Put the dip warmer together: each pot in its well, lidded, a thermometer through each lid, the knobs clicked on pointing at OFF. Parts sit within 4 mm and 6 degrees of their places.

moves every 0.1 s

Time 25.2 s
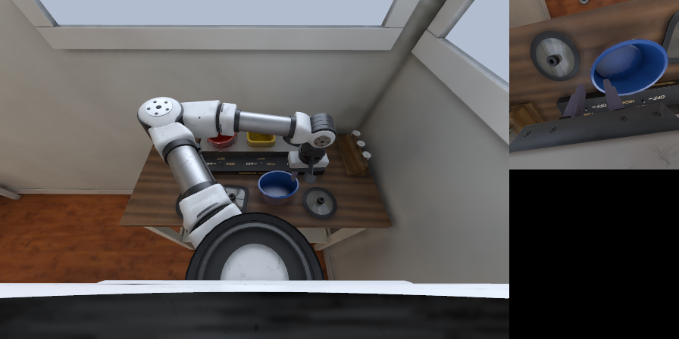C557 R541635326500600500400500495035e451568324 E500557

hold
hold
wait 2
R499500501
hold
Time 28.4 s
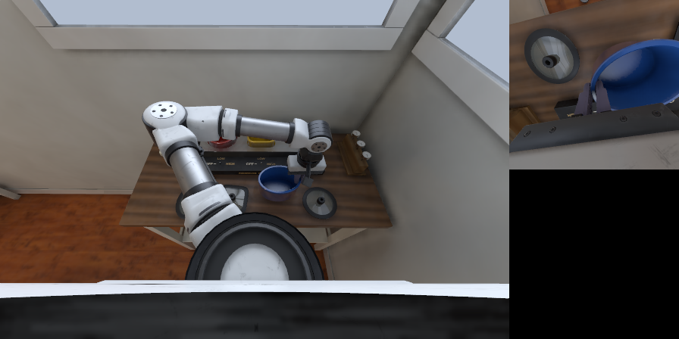C557 R542639327500600500400500497009e451570324 E500557

R511456522500501501500
R514461530
R517467536
R520473540
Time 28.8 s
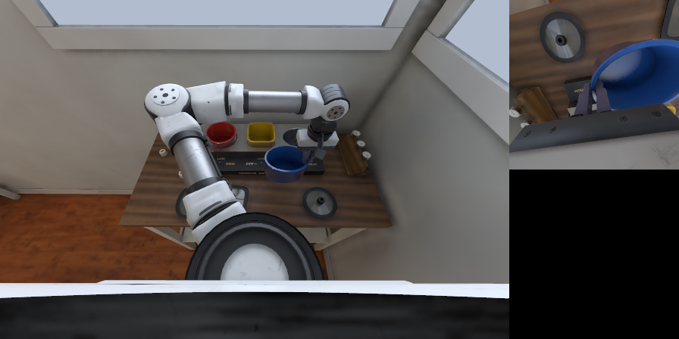C557 R547624337500600500400500498009e458562327 E500557

R521479543500501501500
R522484545
R522488546
R522491547
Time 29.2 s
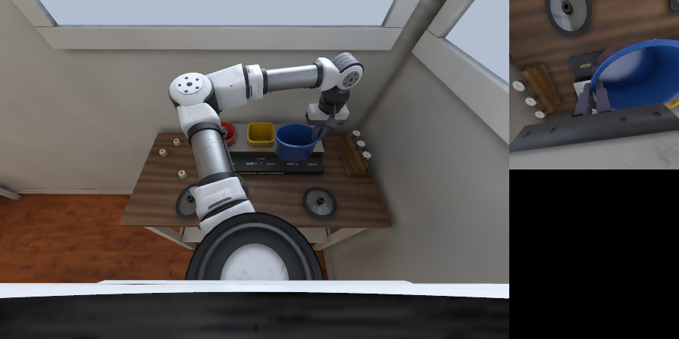C557 R557616358500600499400500499009e470560333 E500557

R522494548
R522499547501500501500
R521505545
R518514539501500501500
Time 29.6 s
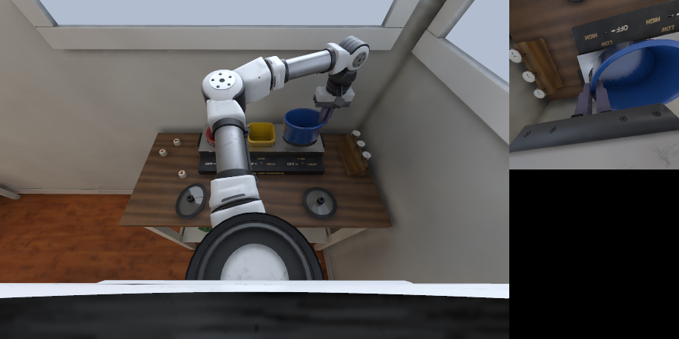C557 R567616378499600499400499499009e486561337 E500557

R513521530
R507521517501500501500
R502515507
R499507501
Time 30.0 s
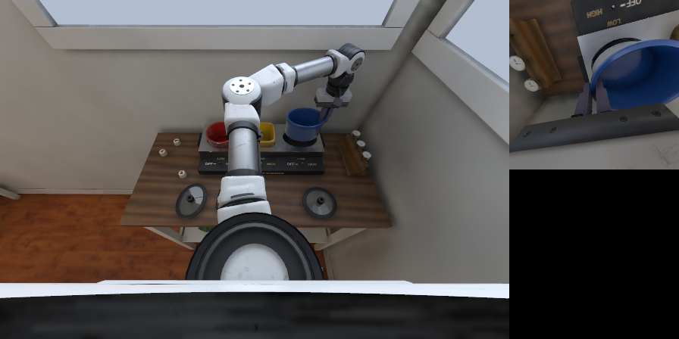C557 R571623386499600500400499499009e493566338 E500557

hold
R500499499500500502500
R500499500
hold
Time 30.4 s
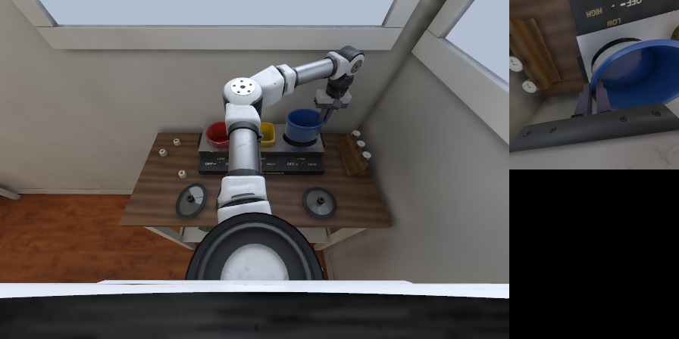C557 R571625386499600500400499499009e494566339 E500557

R499499500
R499504499
R499510499501499502500
R499514499
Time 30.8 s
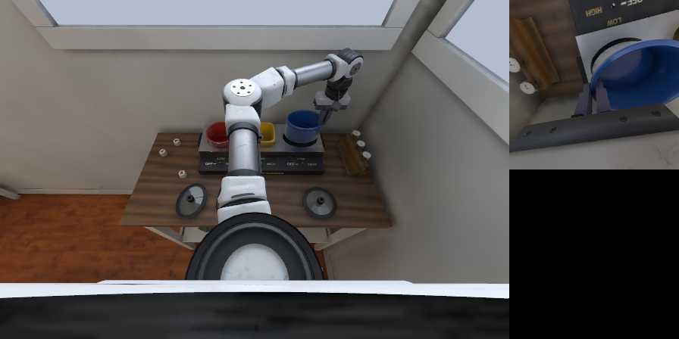C557 R571627386498600500400498499009e493567339 E500557

R499517499
R499522499
R499525500
R499524500
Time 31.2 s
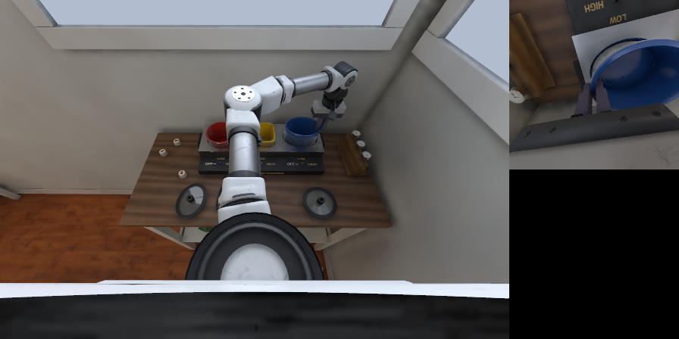C557 R570637386498600501400498499009e493571339 E500557

R500521500
R500514500
R500508500
R499502500
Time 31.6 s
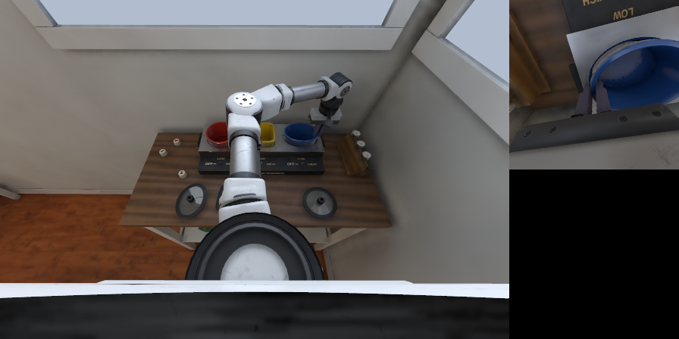C557 R570644386498600501400498499009e494575339 E500557

hold
hold
R500501500500500500512
hold
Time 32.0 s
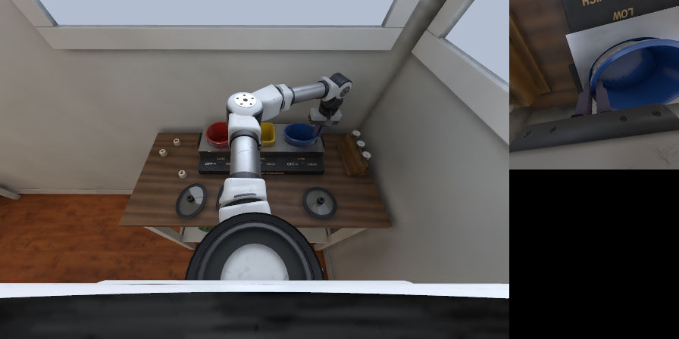C557 R570644386498600500400498499009e494575339 E500557

hold
hold
hold
hold
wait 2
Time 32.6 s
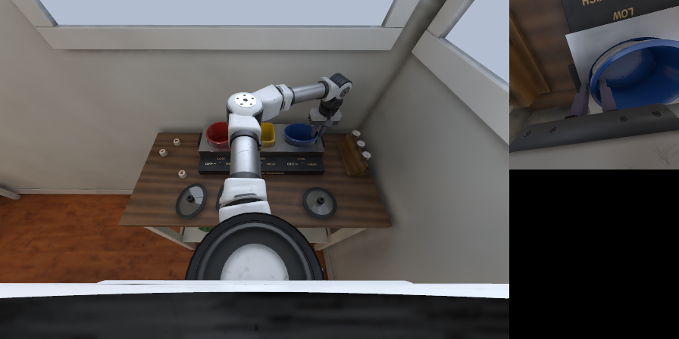C557 R570644386497600500400497499021e494575339 E500557

R500494500
R500486499500500500505
R500476493
R499472485500500499510
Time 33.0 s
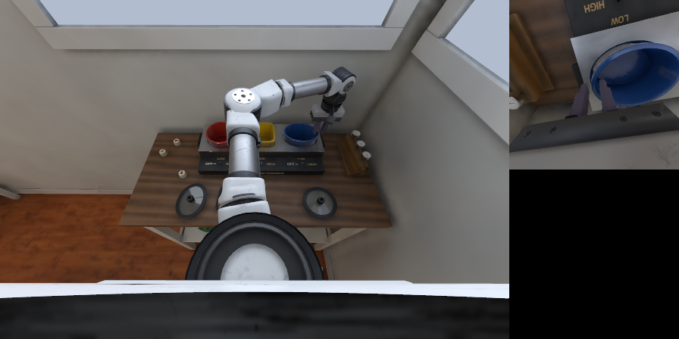C557 R570639385497600501400497499021e493572339 E500557

R497481469
R496494454500500500513e474498496
R496503446
R497505444499500500500
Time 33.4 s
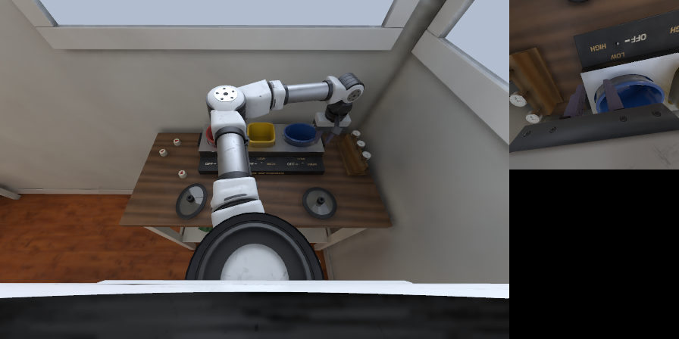C557 R569634368498600501400498499034e484570338 E500557

R496507444
R496508444499500500505
R496508445
R497509445499500500504
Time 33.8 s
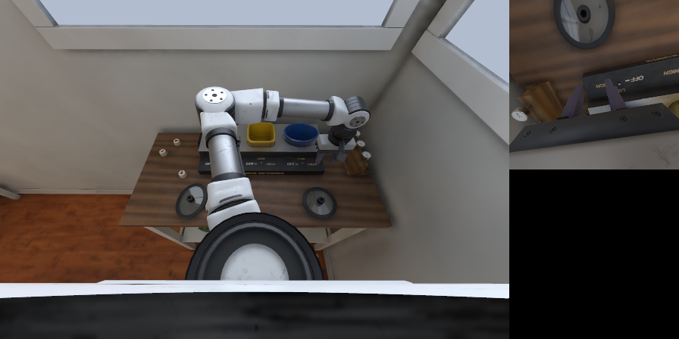C557 R567637344499600501400499499039e477570336 E500557

R497511446
R497514447499500500504
R497517452e501513502
R497519460499500499503e502515501
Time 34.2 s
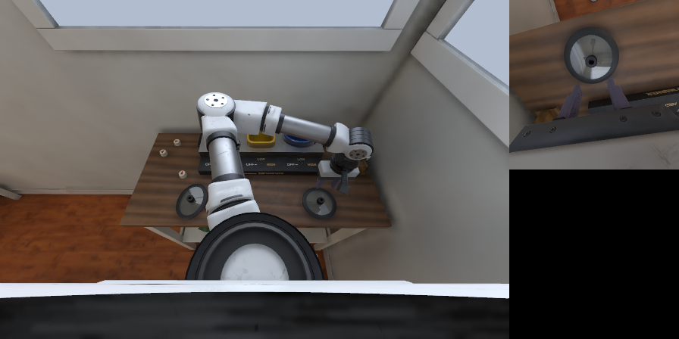C557 R566645320500600500400500499050e477574336 E500557

R498518475
R499514488
R500507496
R500503499
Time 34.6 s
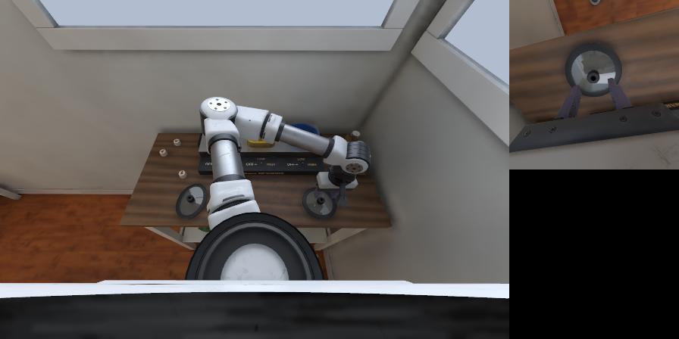C557 R566649315500600500400500499050e478576336 E500557

hold
hold
R501505500
R501512499
R501520499
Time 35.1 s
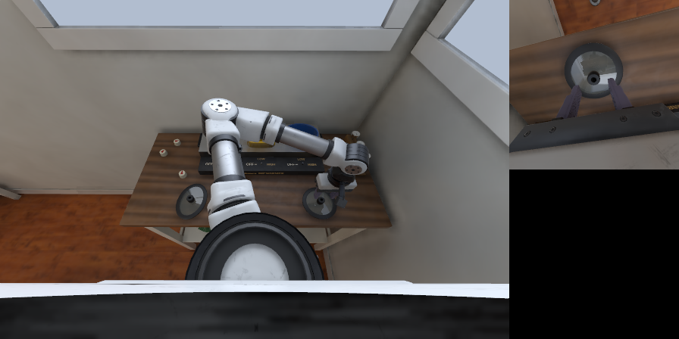C557 R566650315500600500400500499050e478578337 E500557

R501525499
R500522499
R500514499
R500506500
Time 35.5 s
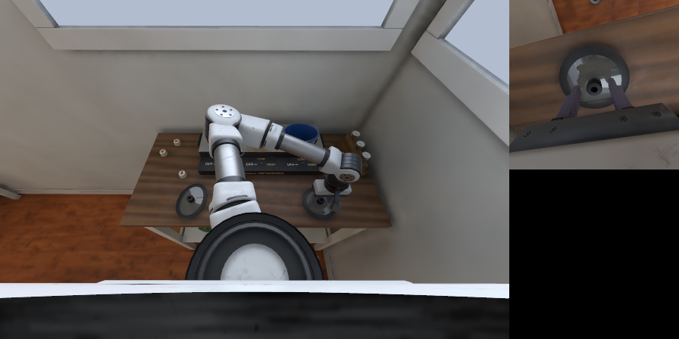C557 R566660314500600500400500499050e479582337 E500557

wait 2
R500500500500500500460
R500500500500500500460
R500500500500500500460
hold
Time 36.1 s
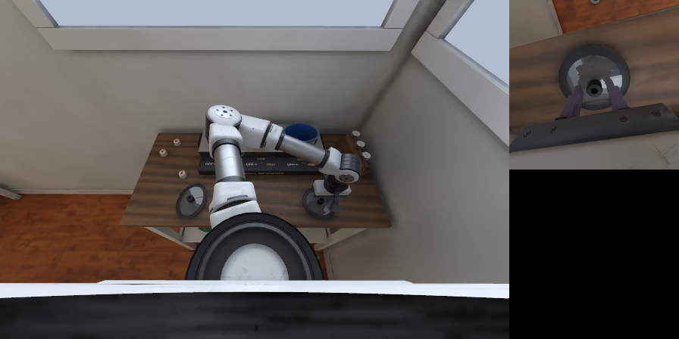C557 R566660314500600500400500499036e479582337 E500557

R500500500500500500464
hold
hold
hold
R499494501
